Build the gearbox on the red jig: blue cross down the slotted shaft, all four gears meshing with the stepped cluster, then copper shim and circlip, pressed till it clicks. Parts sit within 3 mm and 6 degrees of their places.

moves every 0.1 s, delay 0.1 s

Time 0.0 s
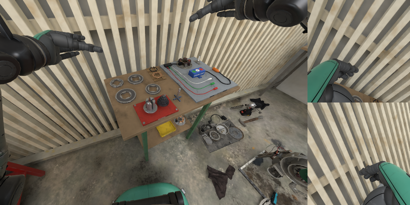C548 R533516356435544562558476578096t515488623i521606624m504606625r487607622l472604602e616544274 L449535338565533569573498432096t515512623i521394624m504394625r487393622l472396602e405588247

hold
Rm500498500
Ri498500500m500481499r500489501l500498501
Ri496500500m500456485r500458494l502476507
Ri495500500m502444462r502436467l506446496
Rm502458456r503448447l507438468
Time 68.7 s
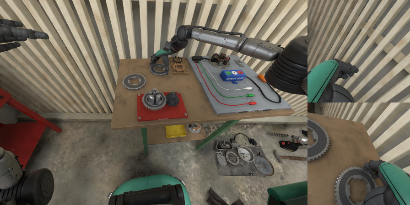C552 R509594377504600493423508563095t515507627i521617617m504617618r487612617l472608599e579533302 L419531327545533583588498453096t515512623i521394624m504394625r487393622l472396602e420595244

R501500499
R501497500
R501494500
R500488500t502543493m500486503r501499501
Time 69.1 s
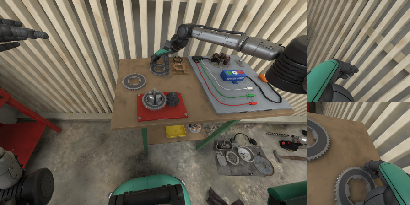C552 R509594376505600492423509563095t515507627i521617617m504617618r487612617l472608599e579533301 L419531327545533583588498453096t515512623i521394624m504394625r487393622l472396602e420595244

R499484500
R499485499e500490500
R500488499i500474507r500497501
hold
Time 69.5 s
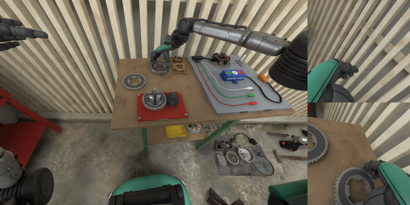C552 R509589376505599491423510563095t515507627i521617618m504617618r488612617l472608599e579530301 L419531327545533583588498453096t515512623i521394624m504394625r487393622l472396602e420595244

hold
hold
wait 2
R499496497500501501500
R499494495500502501500
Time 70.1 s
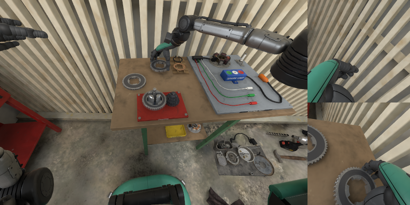C552 R509588376505599491423510563095t515507627i521617618m504617618r488612618l472608599e579529301 L419531327545533583588498453096t515512623i521394624m504394625r487393622l472396602e419595244

R499491491501503500500
R498488486501503500500
R497484481500505500500
R497480477500506501500t501544494i499475507m501487503
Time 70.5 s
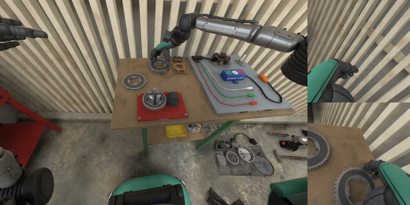C552 R509584372505600492426509566095t515507627i521617618m504617618r488612618l472608599e582527300 L419531327545533583588498453096t515512623i521394624m504394625r487393622l472396602e419595244

R496476472500508501500
R495474468500509501500
R495472466500509500500e515479487
R495472465500509500500
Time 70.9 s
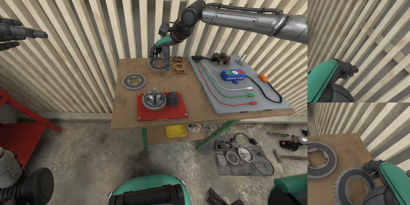C552 R507575359503600491434508575095t515507627i521617618m504617619r488612618l472608599e590521295 L419531327545533583588498453096t515512623i521394624m504394625r487393622l472396602e419595244

R495472464500509501500
R495476463500510501500
R494480460500510501500
R493485457500510500500t502544493m500488502r501497501e508488490
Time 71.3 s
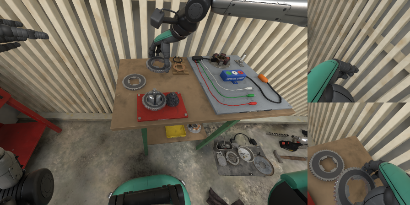C552 R505565344501600492446507584095t515507627i521617618m504617619r488612618l472608599e595514290 L419531327545533583588498453096t515512623i521394624m504394625r487393622l472396602e420595243

R493491454500510500500e505487491
R493495454499510500500e503488493
R493497457499509501500
R494499461500508501500
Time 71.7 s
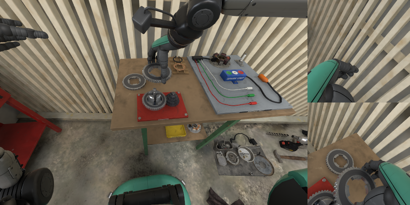C552 R503562325499600492459507591095t515507627i521617618m504617618r488612618l472608599e598509287 L419531327545533583588498453096t515512623i521394624m504394625r487393622l472396602e420595244

R495504468500506500500
R496508476500504500500
R498513486499502500500
R499515494
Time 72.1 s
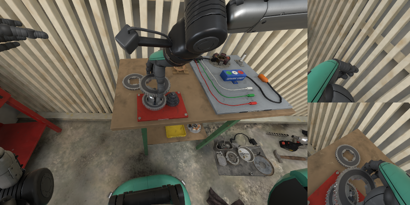C552 R502565312497600493466506594095t515507627i521617618m504617618r488612618l472608599e597508286 L419531327545533583588498453096t515512623i521394624m504394625r487393622l472396602e420595244

R499512498e498501502
R500507500
hold
hold
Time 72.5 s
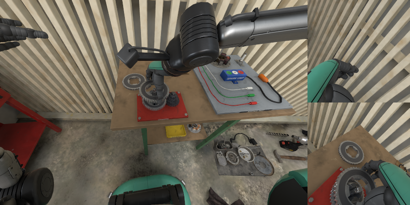C552 R501570311498600492466507594095t515507627i521617618m504617618r488612618l472608599e597509287 L419531327545533583588498453096t515512623i521394624m504394625r487393622l472396602e420595244

hold
R500502500
R501505501500500499500
R501507501
R501507500t503544493m500489502r501496502
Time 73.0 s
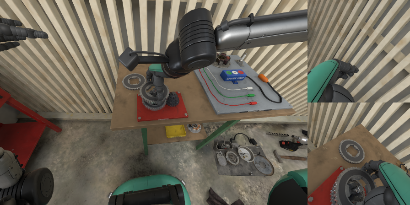C552 R502572312499600492466507594095t515507627i521617618m504617618r488612617l472608599e597509288 L419531327545533583588498453096t515512623i521394624m504394625r487393622l472396602e420595244

R500508500
R500508500
R500511499i499476507r500495502
R500513499
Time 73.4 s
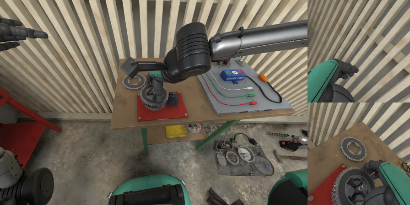C552 R502576312499600492466507594095t516507627i521617618m504617618r488612618l472608599e596511289 L419531327545533583588498453096t515512623i521394624m504394625r487393622l472396602e420595244

R500512500
R500508500
R500503500
hold
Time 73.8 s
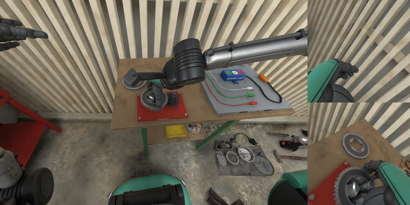C552 R502581312499600492466507594095t516507627i521617617m504617618r487611618l472608599e596513290 L419531327545533583588498453096t515512623i521394624m504394625r487393622l472396602e420595244

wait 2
Rt500544493r501495502
hold
R500500499t500540495i499478507m500491502
Rt500518500i500490504m500496501r501498501
Rt501500500i500501500m500500499r500500499
Rt500499500i500501499m500501499r500501499l500501499
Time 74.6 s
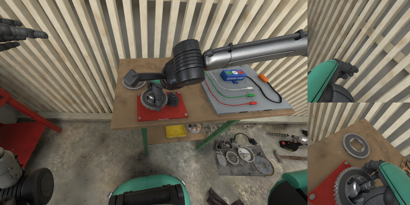C552 R502581312499600491466508594096t516507627i521617617m504618618r487612619l472608599e596514290 L419531327545533583588498453096t515512623i521394624m504394625r487393622l472396602e420595244

Rt500499500i500502498m500502498r500502498l500502498
Rt500499500i500502498m500502498r500503498l500503498
Rt500498500i500504497m500504497r500504497l500504497
Rt500483494i500508493m500509493r500510494l500507495
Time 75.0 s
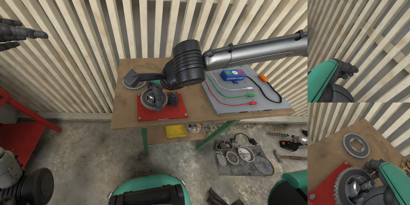C552 R502581312498600492466507594096t516504627i521620615m504620616r487614617l472610597e596514290 L419531327545533583588498453096t515512623i521394624m504394625r487393622l472396602e420595244

Rt500472489i500509492m500509493r500515489l499510491
Rt499468485l498509491
Rt497478488r500507495
Rt498489492m500501499r500501500l499504496
